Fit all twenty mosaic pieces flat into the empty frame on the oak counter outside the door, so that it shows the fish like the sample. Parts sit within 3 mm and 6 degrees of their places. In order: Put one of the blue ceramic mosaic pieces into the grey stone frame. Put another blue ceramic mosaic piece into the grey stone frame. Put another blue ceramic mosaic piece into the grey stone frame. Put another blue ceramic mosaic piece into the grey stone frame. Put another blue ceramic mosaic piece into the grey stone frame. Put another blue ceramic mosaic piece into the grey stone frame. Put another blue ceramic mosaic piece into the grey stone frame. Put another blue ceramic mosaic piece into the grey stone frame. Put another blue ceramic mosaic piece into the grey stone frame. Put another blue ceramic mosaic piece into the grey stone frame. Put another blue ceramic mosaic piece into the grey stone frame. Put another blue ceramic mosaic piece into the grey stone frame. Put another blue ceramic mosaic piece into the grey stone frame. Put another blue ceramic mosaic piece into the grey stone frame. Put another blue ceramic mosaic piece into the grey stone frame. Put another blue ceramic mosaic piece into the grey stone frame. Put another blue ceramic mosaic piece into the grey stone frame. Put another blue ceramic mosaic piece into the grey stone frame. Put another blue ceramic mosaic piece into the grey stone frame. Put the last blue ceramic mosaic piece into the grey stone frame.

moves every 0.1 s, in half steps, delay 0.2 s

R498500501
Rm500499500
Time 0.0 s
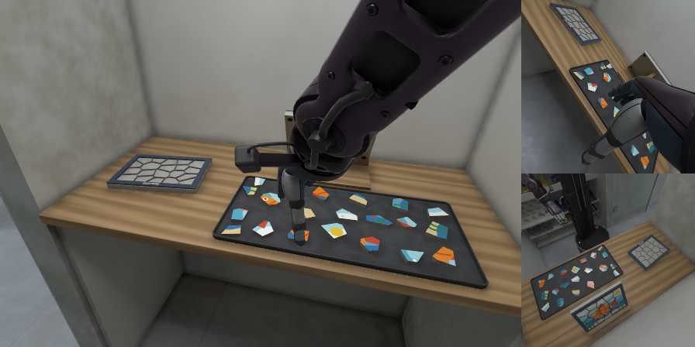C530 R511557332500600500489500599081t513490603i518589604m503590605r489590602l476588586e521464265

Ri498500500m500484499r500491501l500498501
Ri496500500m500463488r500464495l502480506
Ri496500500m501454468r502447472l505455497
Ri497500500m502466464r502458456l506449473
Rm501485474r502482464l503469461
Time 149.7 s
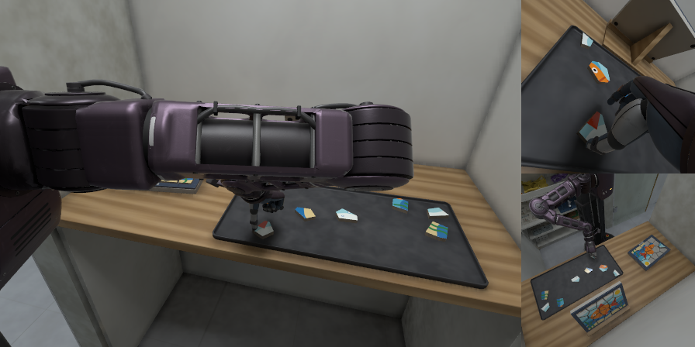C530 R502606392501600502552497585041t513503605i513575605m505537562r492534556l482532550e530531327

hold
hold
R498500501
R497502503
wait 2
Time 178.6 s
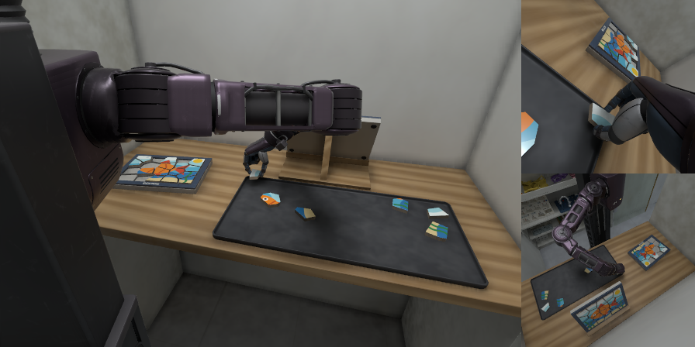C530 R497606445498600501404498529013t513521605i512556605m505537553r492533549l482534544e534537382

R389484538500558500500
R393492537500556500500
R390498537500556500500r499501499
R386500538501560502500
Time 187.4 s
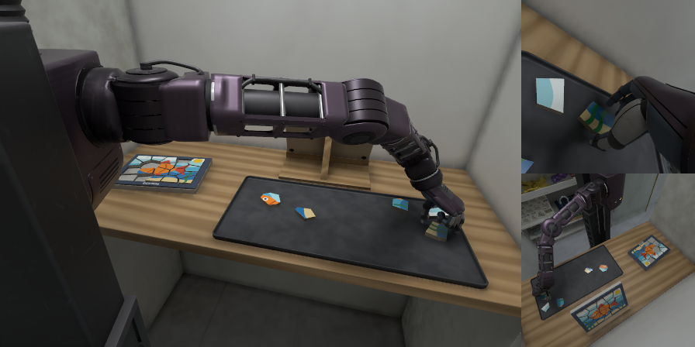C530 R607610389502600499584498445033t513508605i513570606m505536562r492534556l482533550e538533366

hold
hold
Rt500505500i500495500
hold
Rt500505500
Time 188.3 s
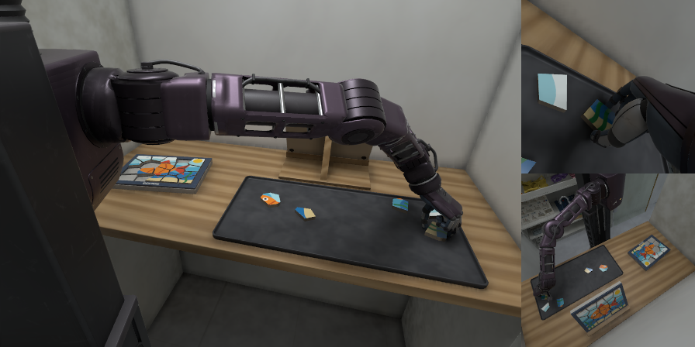C530 R607613389502600499584498445025t513514605i513565606m505536562r492534556l482533550e537534368

Rt500507499i500493499m500500498r500500498l500500498
Rt501511498i501489498m500500497l501500498
Rr500500497l501500498
Rt501512498i502489498m500500497l501500498
Ri501489498r500500498
Rm500500497r500500498l500500498
Rr500500498l500500498
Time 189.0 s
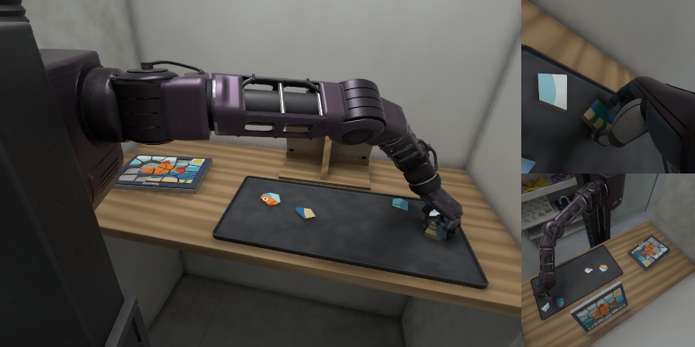C530 R607613389502600499584498445022t513515604i513563605m505537559r492533553l483533548e537534368

R496488498
R496470498m500500498r500500498l500501498
R485458507500494500500
R464454522500482500500
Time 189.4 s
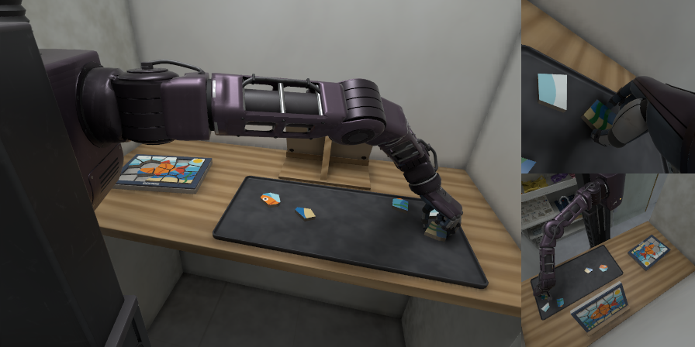C530 R607612389502600499584498445022t513515604i512563605m506537556r492533550l482533545e537534367

R438458541500468500500t500511498m500501498r500501499l500501499e505488434
R412462560499456498500
R393472571499448498500
R384484576500444500500
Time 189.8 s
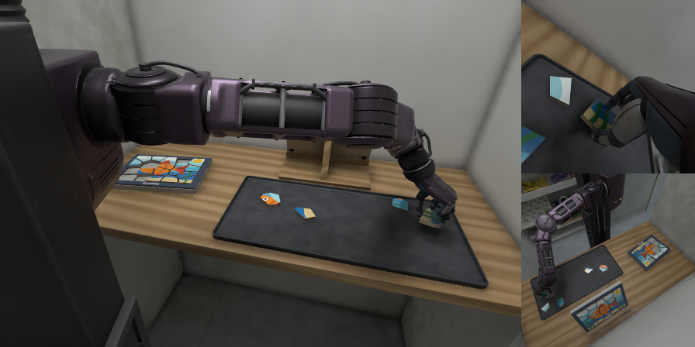C530 R601604393502600499589498455022t513515604i512563605m506537554r492534549l482534544e538532356

R381496573501444502500r500501499l500501499
R380500572500446503500
R380502566498448501500
R378500566498446501500
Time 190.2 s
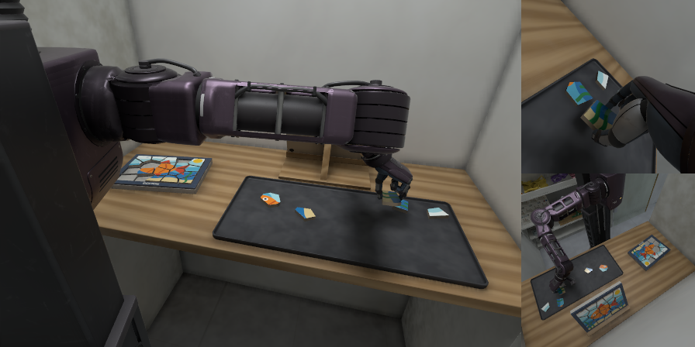C530 R579600407503600500599497490022t512515604i512563605m506538553r492534548l482535543e538530348

R377500561501448502500r499501499
R373500560500450503500
R372502555500452503500
R375502553498454501500
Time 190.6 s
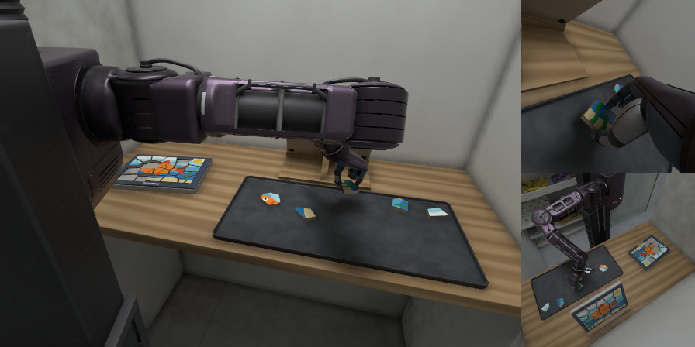C530 R559600419503600500598497522022t512515604i512563605m506538553r492535547l482535543e538530351

R375500550500454500500
R371500548500456500500
R370500544501458502500
R369500539500458503500
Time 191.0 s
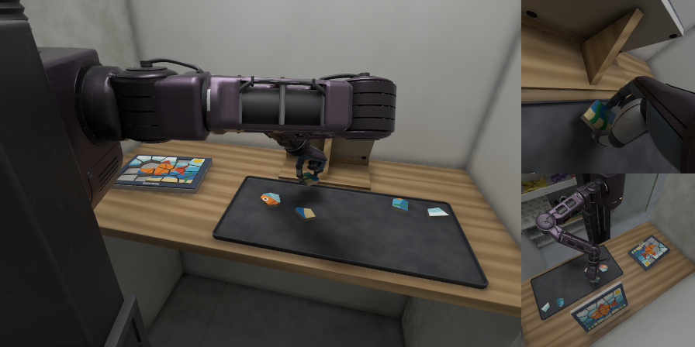C530 R531600431503600501583497555022t512515604i512563605m506538553r491536547l482535543e538530361

R369500537498460501500e482508585
R369500534500462500500e473502596
R369498531500464500500
R367498528500464500500
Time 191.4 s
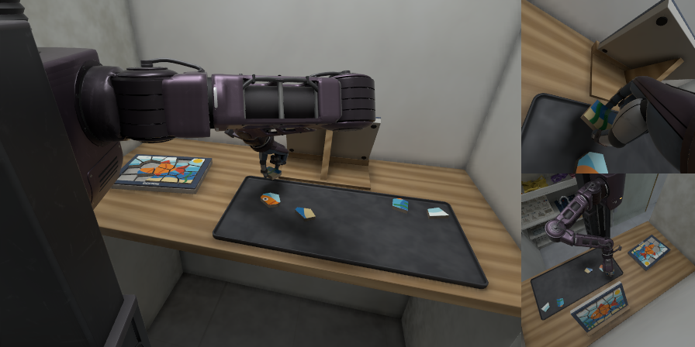C530 R508600438502600502566497575022t512515604i512563605m506538553r491536547l482535543e536532377

R366500523500466500500e442500606
R366500521500468500500e429480611
R366498518498470501500e415468610
R365498513498472501500e403472602
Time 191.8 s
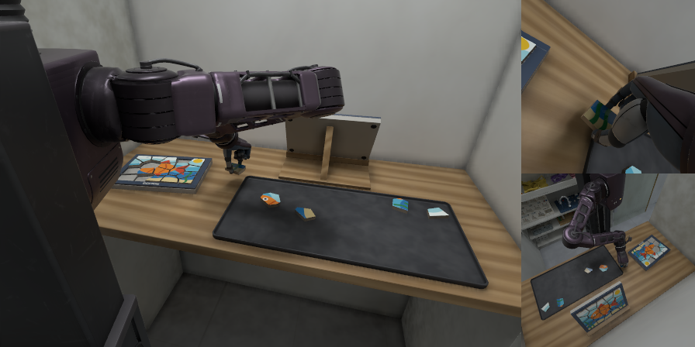C530 R479600445502600502543497590022t512515604i512563605m506538553r491536547l482535543e526533398

R366498511500472500500e395478593
R363500508501474502500e377470584
R366500505501476502500e361450574
R365498501500476500500e357446560
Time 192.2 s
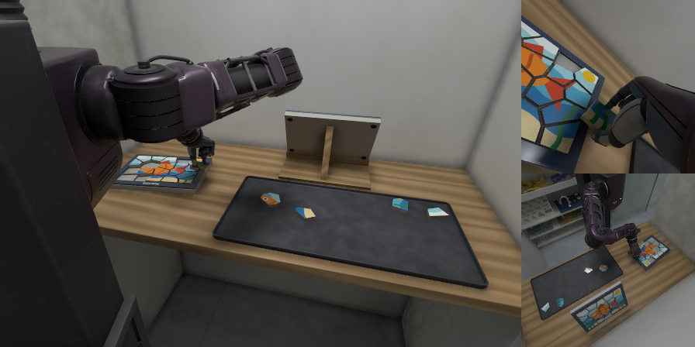C530 R452600448502600502524498597022t512515604i512563605m506538553r491536547l482535543e507528419

R364496499500478500500e356458542
R364498494500480500500e371488527
R371502493500482500500e385506515
R380508491500484500500e397520508
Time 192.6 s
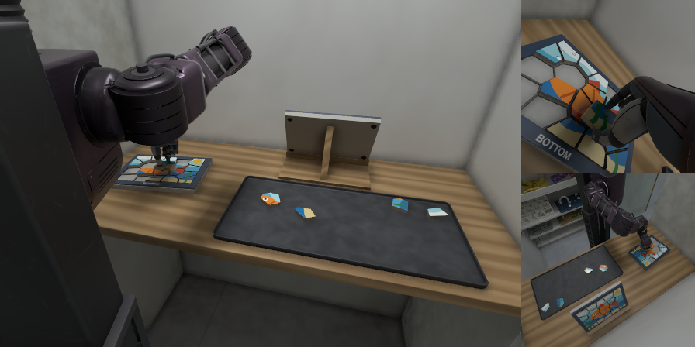C530 R428601449501600503510497599022t512515604i512563605m506538553r491536547l482535543e478519432

R404516491500488500500e419524503
R438524492501492502500
R469524494
R487514497
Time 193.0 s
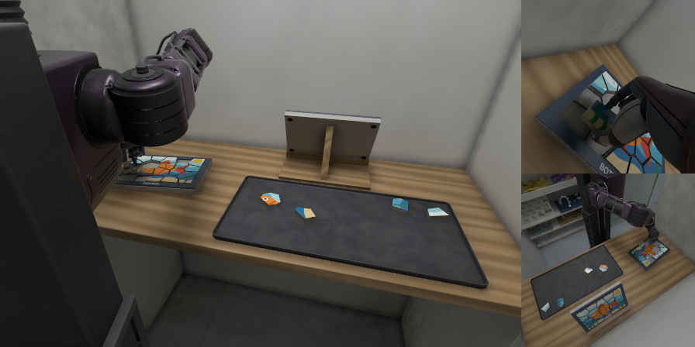C530 R402602448502600502497498600022t512515604i512563605m506538553r491536547l482535543e457521434

hold
hold
hold
hold
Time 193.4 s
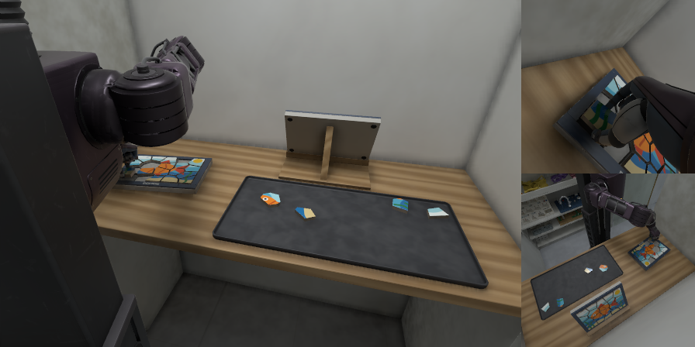C530 R398606447501600503496497600022t512515604i512563605m506538553r491536547l482535543e454525434

R500498497
R502500496
R502500496
hold
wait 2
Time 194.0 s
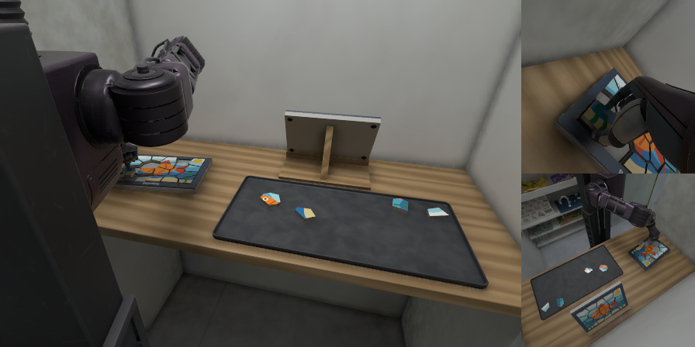C530 R398606447501600503496497600022t512515604i512563605m506538553r491536547l482535543e454525434

R499508498498498501500
R499516496500498503500t501508499i501491499
R500514497t500503500i500497500
R499504498t500499500i500501500
Rt500497500i500503500
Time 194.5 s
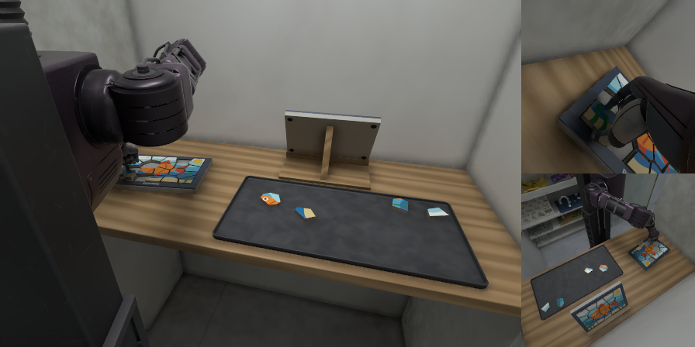C530 R398608447499600503495497600023t512515604i512563605m506538553r491536547l482535543e454526434

Rt500496500i500504500
hold
Rt500497500
hold
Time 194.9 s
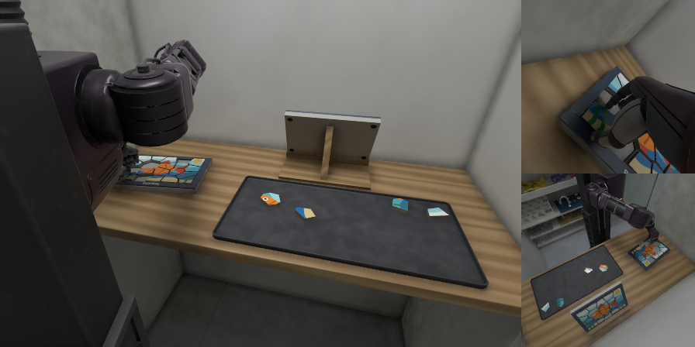C530 R398608447499600503495497600027t512512604i512567606m506538553r491536547l482535543e454527434

Rt500498500
Rt500499500
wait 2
R499482498
R503464500t500495500i500506500m500500502r500500501l500500501
R522460508t500490500i500511500m500500505r500499503l500499503e526460499
R548470517500498500500m500498506r500498506l501498505
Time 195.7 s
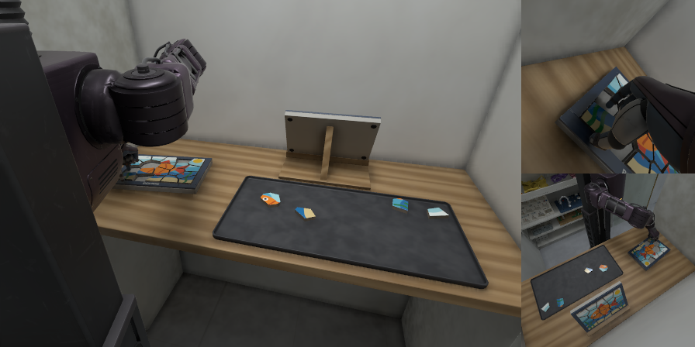C530 R398606447499600503495497600031t512510604i512568606m506538553r491536547l482535543e455526434

R581484529m500499506r500500504l500499503
R608494535499496498500m500500504r500500502l501498503e609478490
R622498534m500501503r500500502l501499502e617480481
R624498527500496500500l501499502e635502468
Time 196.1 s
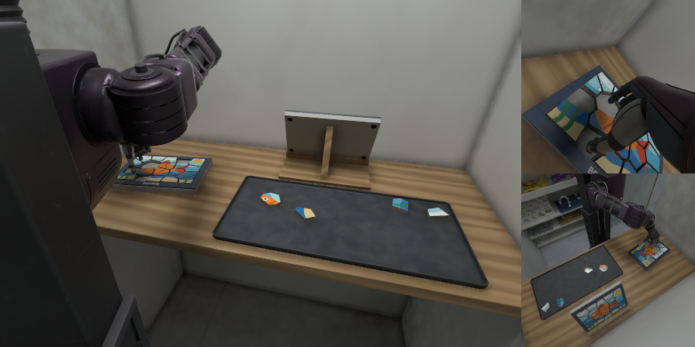C530 R407601450499600503494497600044t512501604i512578606m506536559r491534552l482534547e464520434

R623500517500496500500r500500502e652536451
R627500509r500500502l500500501e654546434
R626500499502496499500e641540419
R624498490e628528406
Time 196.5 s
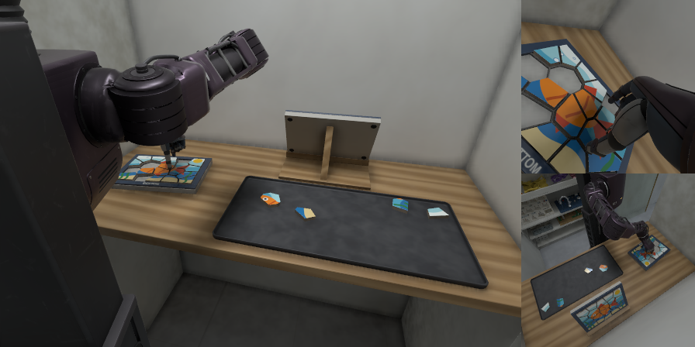C530 R435601456499600502491498600045t512500604i512578606m506537562r491534554l482532549e491520428

R623500478500496500500e616524395
R622500468e603520383
R620500457499496498500e593518371
R615498448e579514364
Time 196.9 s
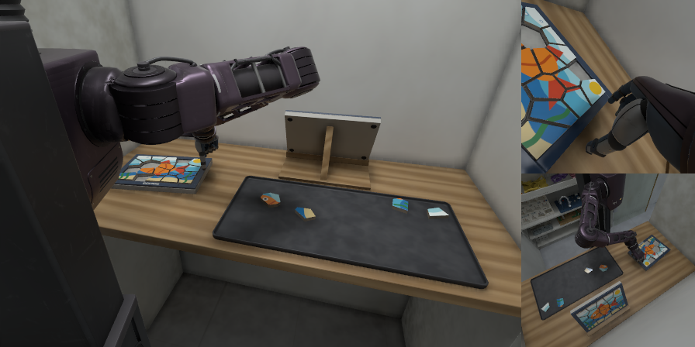C530 R460601454499600502488497599045t512500604i512578606m506537562r491534555l482533550e517527410

R611498439500496500500e563512357
R605500433500496500500
R602504425
R595512418499498498500
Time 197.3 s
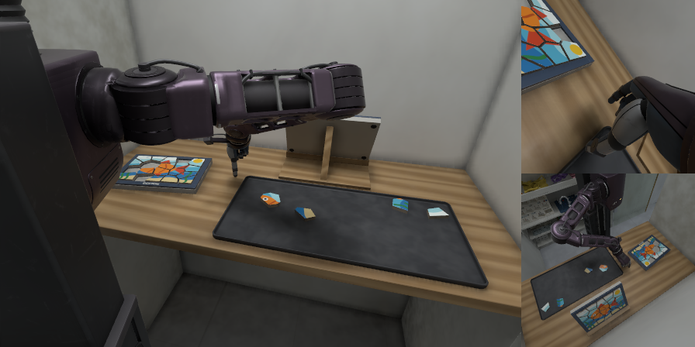C530 R484601443499600502486497599045t512500604i512578606m506537562r491534555l482533550e534530383

R584522419499498498500
R572528427499496498500
R549530446
R527530467
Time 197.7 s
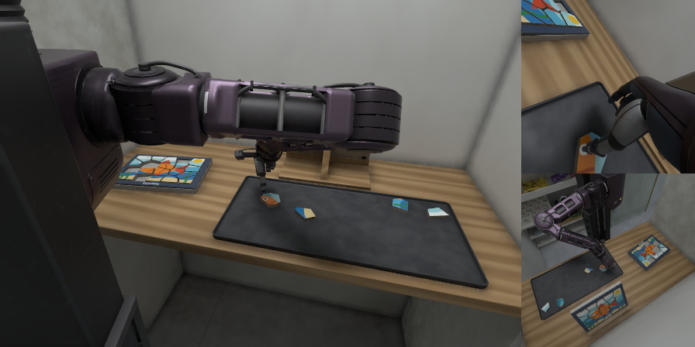C530 R502603427500600503484497599045t512500604i512578606m506537562r491534555l482533550e538532354

R510520487
R503510497500500500500
hold
hold
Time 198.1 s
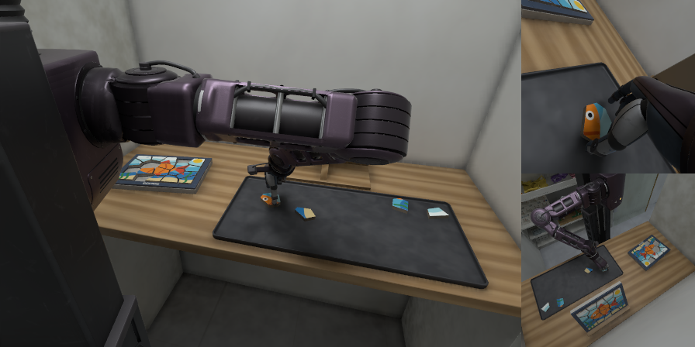C530 R508608421500600502483498598045t512500604i512578606m506537562r491534555l482533550e537532345

hold
hold
hold
R495500504
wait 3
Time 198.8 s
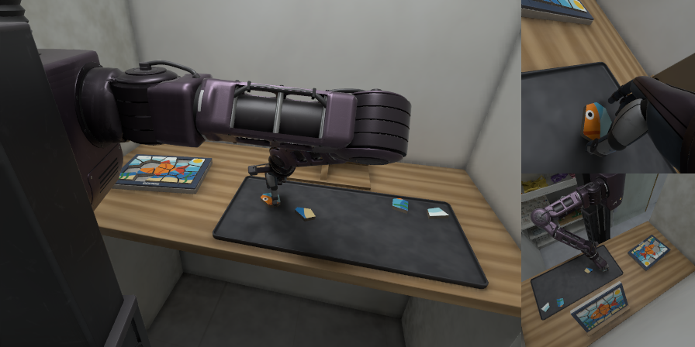C530 R508608421500600502483498598045t512500604i512578606m506537562r491534555l482533550e537532345

R498506501
R498514501
R497518500
R497518500
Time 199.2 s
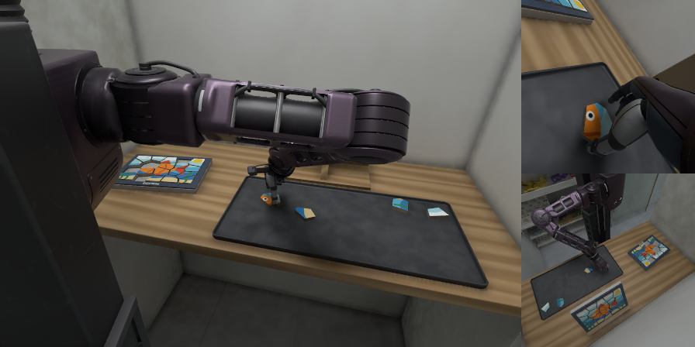C530 R508609422500600502483497598045t512500604i512578606m506537562r491534555l482533550e537532346

R497512500
hold
hold
Rt500505500i500497500
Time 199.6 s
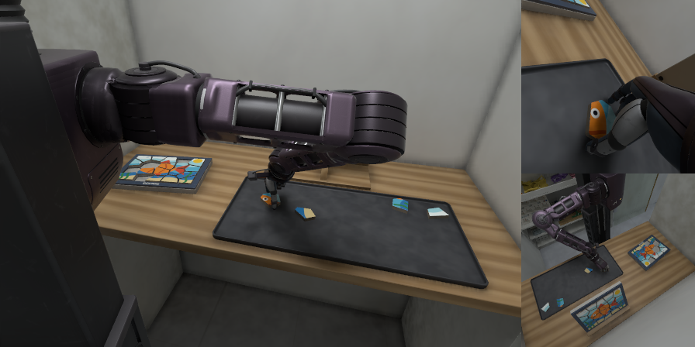C530 R508612422500600502483498598045t512500604i512578606m506537562r491534555l482533550e538533348

hold
Rt500505500i500497500
Rt500504500i500497500
Rt500504500i500497500
Rt500504500i500497500
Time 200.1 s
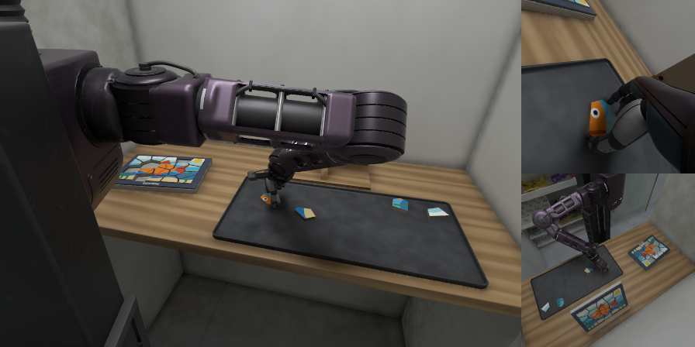C530 R508612422500600502483498598040t512504604i512575606m506537562r491534555l482533550e538533348

Rt500499500i500497500
Rt501503500
Rt501508500i501493500m500500498r500500498l500501499
Rt501511500i501491500m500500497l501500498
Rr500500498l501500498
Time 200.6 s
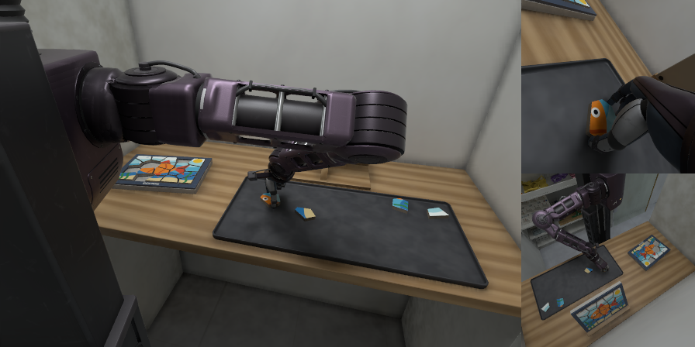C530 R508612422500600502483498598036t512506604i512573606m506537562r491534555l482533550e538533348

Rt500511499i500489499m500500497r500500498l501500498
Rr500500498l500500498
Rm500500497r500500498l500500498
Ri501490500r500500498l500500498
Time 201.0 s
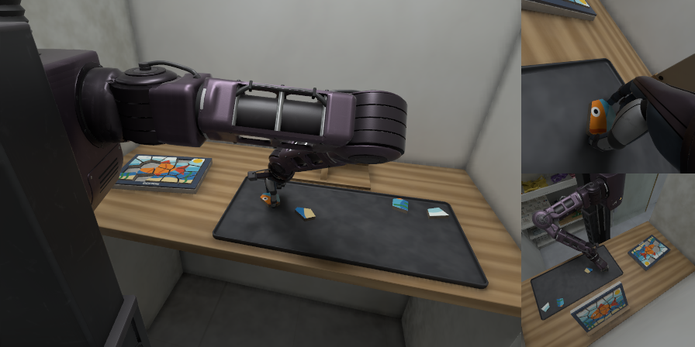C530 R508612422500600502483498598034t513508605i512572605m506537558r491534552l483533547e538533348

hold
R497490500m500500498r500500498l500501498
R497472500
R484460506500496500500
R460456518500488500500i501489500m500501498r500501498l500501499
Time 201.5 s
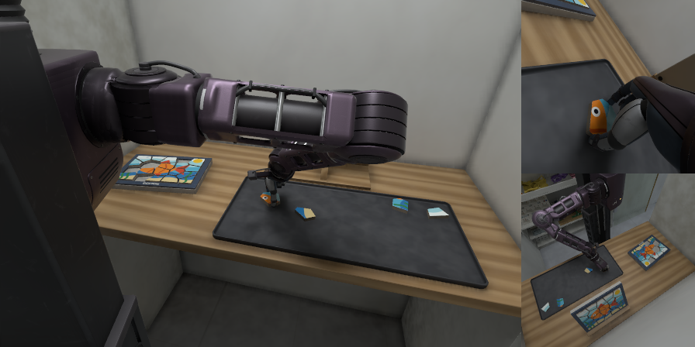C530 R508611422500600502483498598034t512508604i512572605m506537555r492534549l482534544e538533347

R429460533500476500500
R396466547500466500500
R376476557500460500500
R368486561500456500500
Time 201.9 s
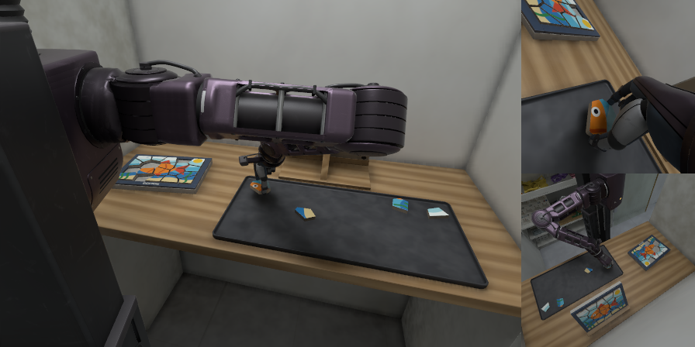C530 R498603426499600502472497596035t512508604i513572606m506538553r492535547l482535543e538531350

R368496561500456500500
R368500561500456500500
R368500558500458500500
R368498558500458500500e430496637
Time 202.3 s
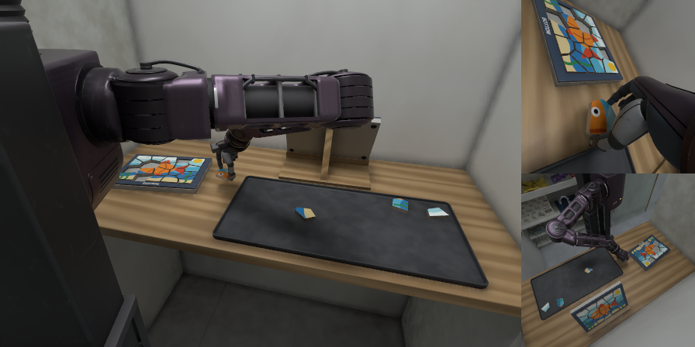C530 R472601438499600502445498583035t512508604i513572606m506538553r492535547l482535543e536532376

R368498558500456500500e416490630
R368498558501456502500e405482621
R370498557501458502500
R373498557501458502500
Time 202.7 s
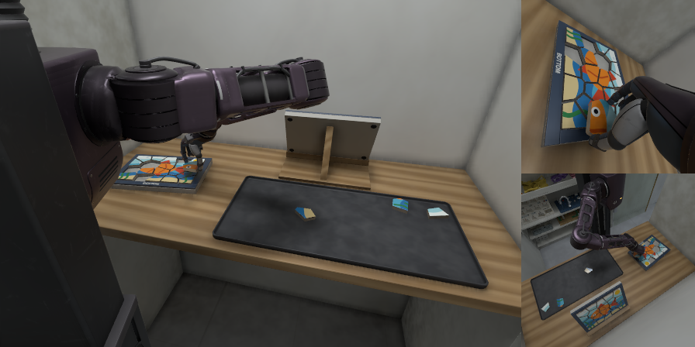C530 R446601450499600501422499563035t512508604i513572606m506538553r492535547l482535543e522531404

R377500556502458499500
R387508552502462499500
R407516541501470502500
R440524524501480502500
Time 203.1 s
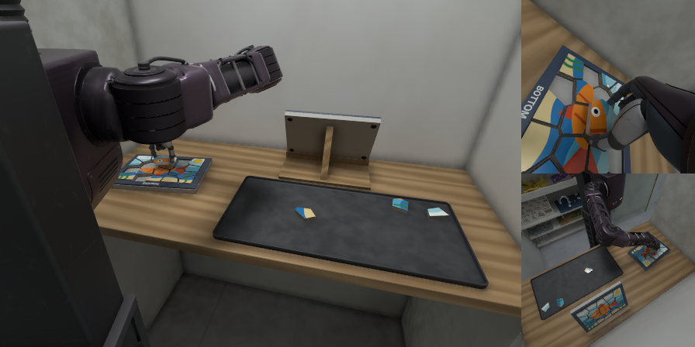C530 R421601461499600500408499538035t512508604i513572606m506538553r492535547l482535543e499528424

R471524512501490502500
hold
R497504500
hold
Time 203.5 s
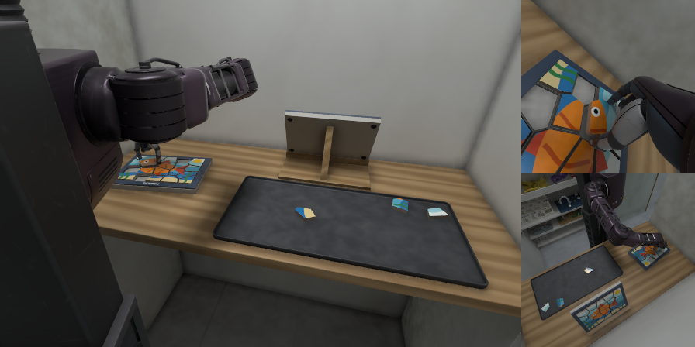C530 R410605466498600500404498526035t512508604i513572606m506538553r492535547l482535543e486535430

hold
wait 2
R502498496
hold
hold
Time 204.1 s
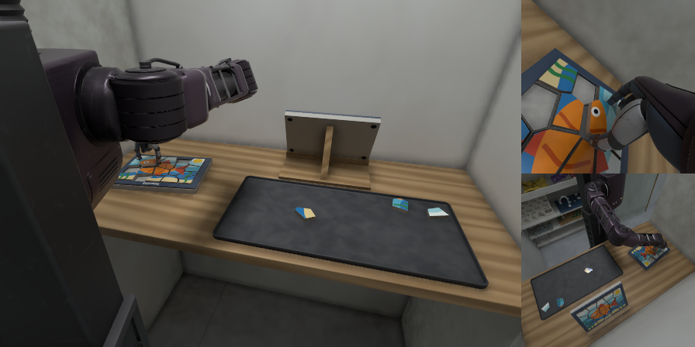C530 R410605466498600500404498526035t512508604i513572606m506538553r492535547l482535543e485536430

hold
R499504498503502500500
R499508498t500508500i500492500r500501500
R497506497503502500500t500503500i500497500
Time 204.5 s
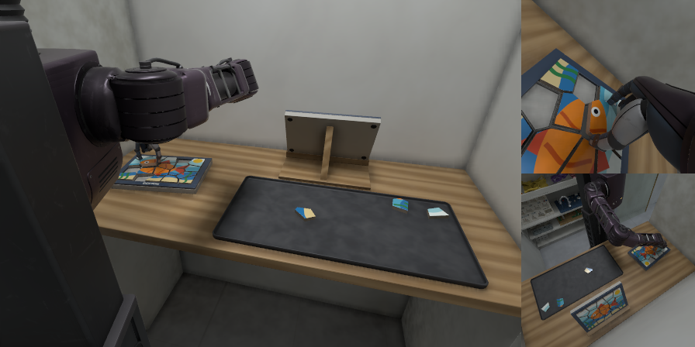C530 R410605466498600500404498527035t512508604i513572606m506538553r492535547l482535543e486536430

R497502497t500499500i500501500r500499500
Rt500497500i500503500r500499500
Rt500497500i500503500
hold
